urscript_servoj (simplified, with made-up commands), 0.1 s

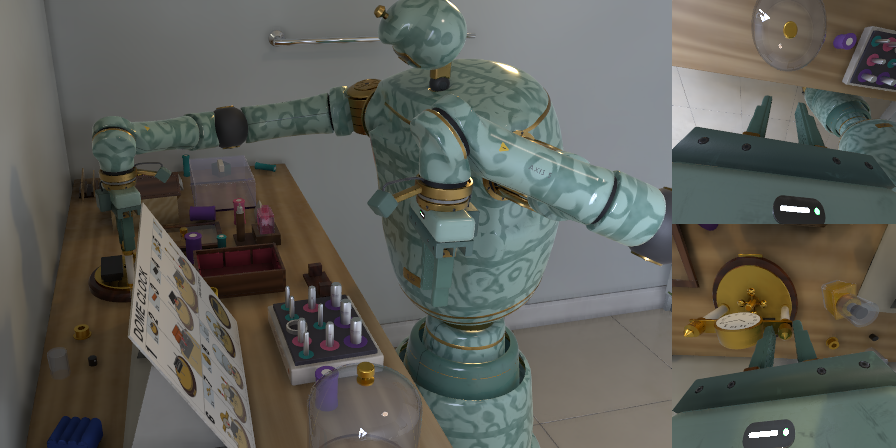R joints 92 35 -66 64 -150 124 163, 646 -301 868, -1 0 -100, 1 100 0, 26. L joints 132 75 -91 113 162 -142 76, 429 381 1035, 1 0 -100, -35 -94 0, 34. Torso joints 208. Base. Camera 961 998 1493, -48 -77 -42, -85 52 1
right: servoj([1.6019, 0.6070, -1.1591, 1.1095, -2.6164, 2.1685, 2.8384])
right: rq_move(195)
left: servoj([2.3052, 1.3084, -1.5925, 1.9699, 2.8343, -2.4785, 1.3263])
left: rq_move(177)
set_torso([0.208])
set_base([0.000, 0.000, 0.0000])

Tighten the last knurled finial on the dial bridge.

right: servoj([1.5991, 0.6135, -1.1585, 1.1206, -2.6101, 2.1580, 2.8138])
right: rq_move(181)
set_base([0.000, 0.000, -0.0004])
